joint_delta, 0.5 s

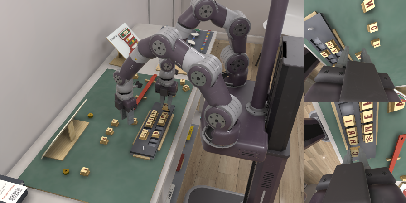R joints -22 4 43 109 1 23 -69, 336 -76 75, 1 1 -100, 100 -1 1, 23. L joints -15 30 23 89 0 38 73, 469 82 85, 0 1 -100, 84 -54 0, 39. Torso joints 690. Base. Camera 21 1082 991, 25 -76 -60, -95 -30 -2

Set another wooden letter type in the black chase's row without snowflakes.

R499506505499504491494496 L461510496485509508952500 B500500500
